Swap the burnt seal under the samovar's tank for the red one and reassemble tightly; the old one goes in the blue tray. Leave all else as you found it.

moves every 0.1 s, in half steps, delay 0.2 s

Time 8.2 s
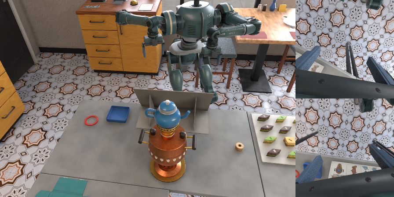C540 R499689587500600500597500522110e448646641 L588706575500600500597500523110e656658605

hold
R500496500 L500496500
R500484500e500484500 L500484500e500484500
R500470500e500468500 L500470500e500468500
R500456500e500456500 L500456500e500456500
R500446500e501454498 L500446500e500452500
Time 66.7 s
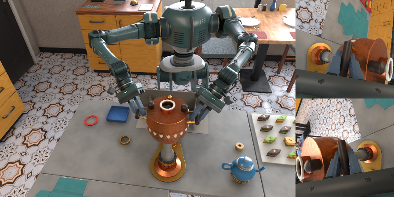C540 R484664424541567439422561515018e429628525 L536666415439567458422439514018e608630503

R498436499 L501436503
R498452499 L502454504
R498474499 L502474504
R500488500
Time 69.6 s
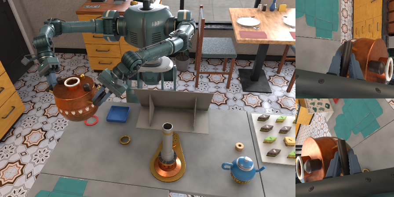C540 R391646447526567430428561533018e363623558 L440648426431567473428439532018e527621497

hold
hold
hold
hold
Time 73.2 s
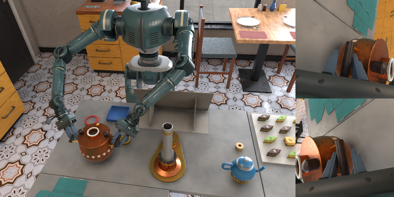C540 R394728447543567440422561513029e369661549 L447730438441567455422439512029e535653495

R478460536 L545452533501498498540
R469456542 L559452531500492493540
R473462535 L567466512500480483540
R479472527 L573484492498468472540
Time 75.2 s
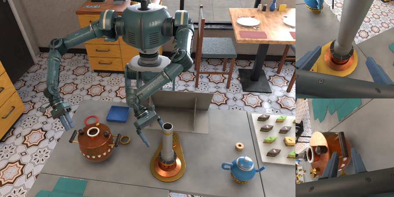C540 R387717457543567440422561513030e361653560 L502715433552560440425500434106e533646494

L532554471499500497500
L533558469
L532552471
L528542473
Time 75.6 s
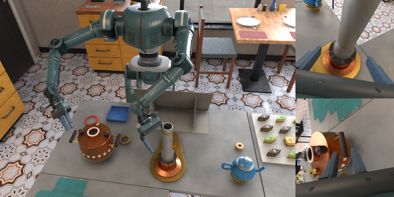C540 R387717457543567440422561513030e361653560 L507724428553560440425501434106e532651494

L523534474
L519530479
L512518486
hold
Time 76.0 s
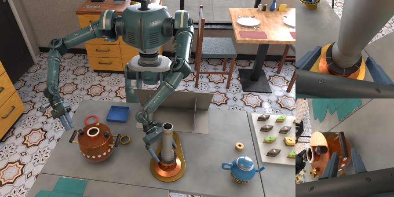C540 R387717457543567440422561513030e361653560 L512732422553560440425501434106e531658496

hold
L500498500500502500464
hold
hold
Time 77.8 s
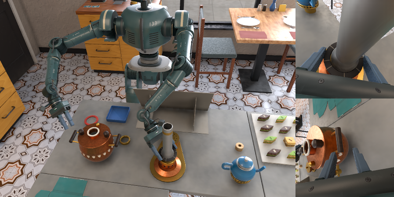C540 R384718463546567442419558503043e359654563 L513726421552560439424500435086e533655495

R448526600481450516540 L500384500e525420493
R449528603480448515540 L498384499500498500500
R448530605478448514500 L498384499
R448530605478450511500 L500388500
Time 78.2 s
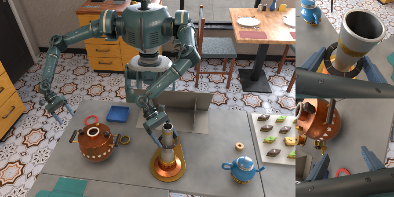C540 R374724483556567451417546469079e357655575 L513703421552560439424500435086e540640493

R448528605476450510500 L500392500
R448528605474450509500 L500412500
R449528603474450509500 L500438500
R447528602473450508500e501512498 L501468498
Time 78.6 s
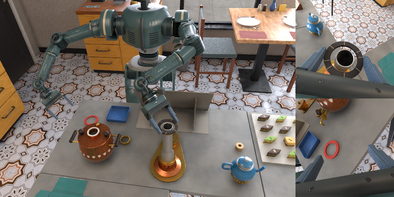C540 R364730505566565462431531435105e356655582 L513680421552560439424500435086e545626493

R450528601472450505500 L501488498
R452526595473454504500
R456524589476460500500
R465518568480468501500
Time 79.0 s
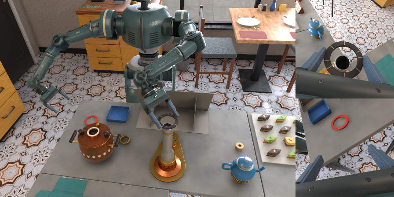C540 R353735526574562474457512410105e356657583 L513674421552560440424500435086e546622494

R477514547487476501500
R489508524494486501500
hold
R502500501500500500500
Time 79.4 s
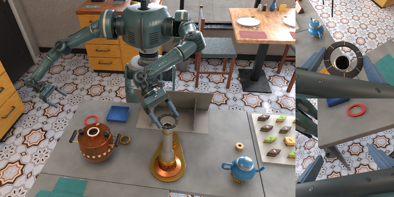C540 R346739539578560481477500403105e359664580 L513674421552560440424500435086e546622494

R500500500
hold
hold
hold
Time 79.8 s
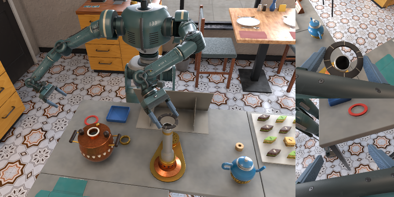C540 R346739540578560482477500403105e359665579 L513674421552560440424500435086e545622494

hold
B500502503
B499508511
B498516523
B497524534
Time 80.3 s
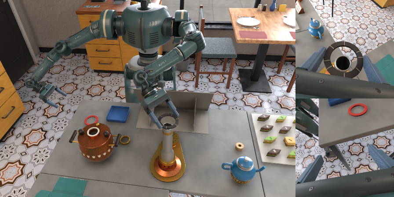C540 R347739539578560482478500403105e360665579 L514674421553560440425500434086e546622494

B497529543
B496532547
B496532547
B496530544
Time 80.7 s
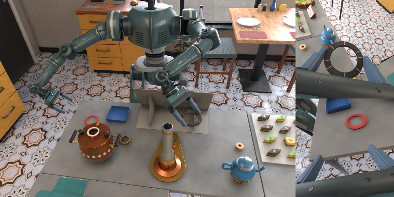C540 R363739524579560490488500401105e370666567 L542674425559560446432500427086e563622499

B497525537
B498518527
B499510515
hold
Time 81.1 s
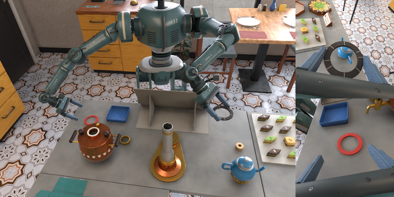C540 R385739509580560500500500400105e387666552 L574674432565560453441500419086e587622509

hold
hold
hold
hold
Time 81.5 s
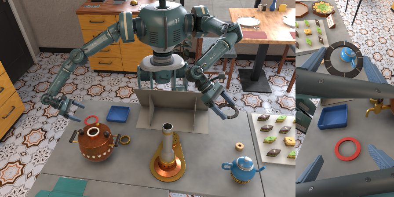C540 R387739507580560501501500400105e390665549 L578674433566560454442500418086e592622512

hold
hold
R502500501
hold
R501500503
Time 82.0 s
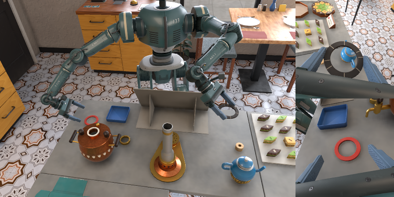C540 R387739507580560501501500400105e390665549 L578674433566560454442500418086e592622512

hold
hold
hold
R519510496
R539522496
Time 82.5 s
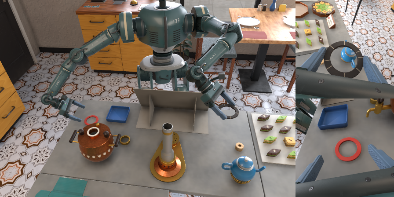C540 R387739508580560501502500400105e390665549 L578674433566560454442500418086e592622512

R552530495
R549534495500502500500
R539536496
R526536498
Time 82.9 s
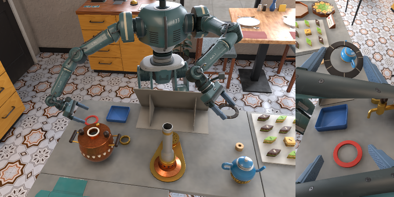C540 R394743507580560501501500400105e389664551 L578674433566560454442500418086e592622512

R513530499
R503522499
R500512500
hold
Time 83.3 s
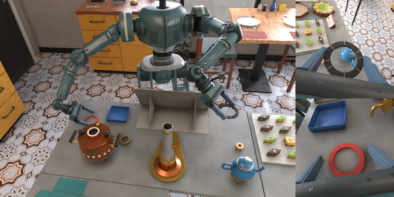C540 R400750506580560501501500400105e391668551 L578674433566560454442500418086e592622512

hold
R502502501500500500474
hold
hold
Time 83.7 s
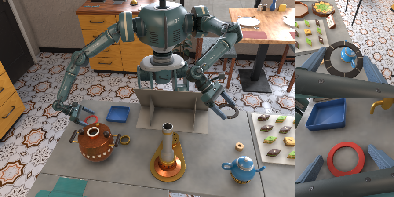C540 R400751506580560500501499400105e392669550 L578674433565560454442500418086e592622512

hold
hold
hold
hold
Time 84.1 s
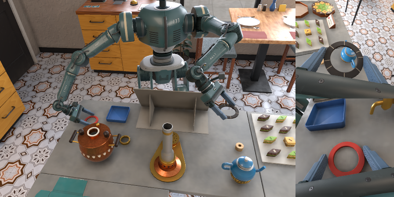C540 R400751506580560500500499400081e391669550 L578674433566560454442500418086e592622512

hold
R500476500 L502486521
R505448496 L507472546
R522426481500502500500 L513454572
R545424466500506500500 L519446588
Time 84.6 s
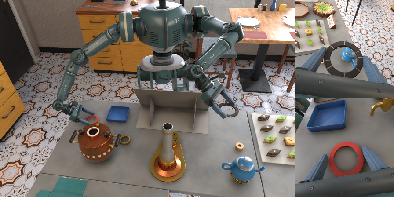C540 R400748506580560500501500400080e391668551 L578672436565560454442500418086e593622512

R564422449500508500500 L520440598
R573422443500510500500 L520442601e559456548
R578422442500512500500 L519460603e547450549
R578424442500512500500 L518482597e537456545
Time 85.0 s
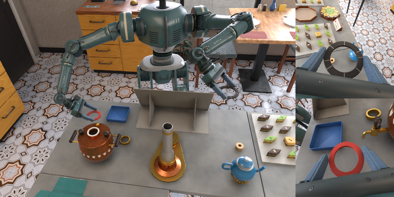C540 R410732498580560497497500400080e384655556 L582661454565560453442499419086e605613519

R578424439498510499500 L516504579e531478533
R578424439498510499500 L511518554e519496518
R581424439500510500500 L505516528
R578422439500510500500 L500506510
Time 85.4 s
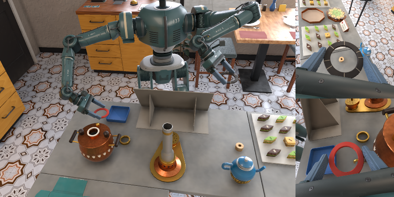C540 R427717486579560491489500401080e383649557 L585658472565560453442500419086e614605528

R578424439500510500500
R577424441500512500500
R580422441499512497500
R577424441499512497500e518500452
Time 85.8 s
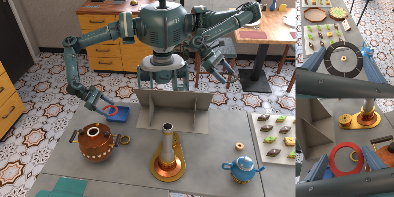C540 R443701474578561485482500402080e384648553 L586659475566560454442500418086e615606529

R580424441500510500500
R580424441500510500500
R578424442500512500500
R577424441500512500500
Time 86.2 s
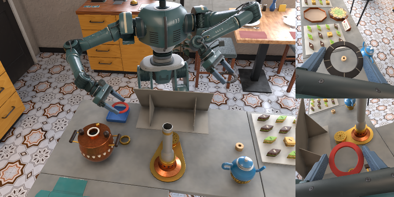C540 R459685461577560479474500403080e388649543 L586659475566560454442500418086e615606529

R578428439500512500500
R585434437498512499500
R590448433498512499500
R594464431500512500500
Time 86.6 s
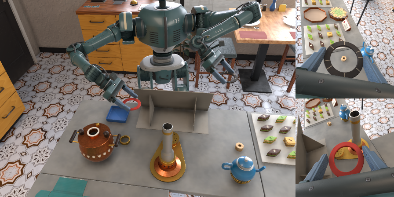C540 R476669449575560473466501406080e396648529 L586659475566560454442500418086e615606529

R595488429499514502500
R596508427497514501500
R590530433498512499500
R581542439500512500500
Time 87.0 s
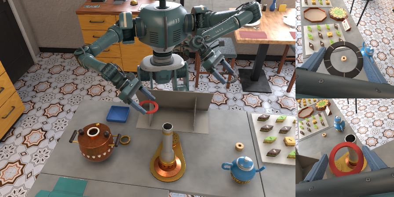C540 R495663434572561467458500409080e411645514 L586659475566560454442500418086e615606529

R561542454500510500500
R541534468
R519522484498504499500
L500500500
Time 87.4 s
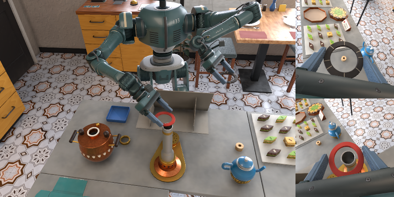C540 R511670422570560462452501412080e428646504 L586659475565560454442500418086e615606529

hold
hold
hold
hold
